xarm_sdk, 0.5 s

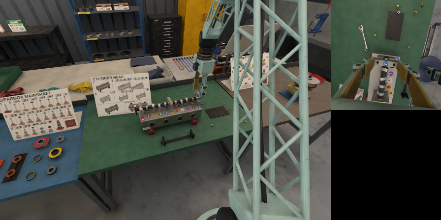R 791 -258 1025, 0 0 -100, -100 -1 0, 80. Base. Head -16 43. Camera 60 187 1621, 70 -20 -68, -27 -96 0
arm.set_servo_cartesian([791.4, -258.1, 1025.0, 179.8, -0.1, -89.7])
arm.set_gripper_position(388)
base.move(0.0, 0.0, 0.0)
head.move(-16.0, 43.1)

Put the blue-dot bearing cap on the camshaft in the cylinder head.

arm.set_servo_cartesian([791.4, -258.1, 997.4, 179.9, -0.2, -89.7])
arm.set_gripper_position(338)
base.move(0.0, 0.1, 0.0)
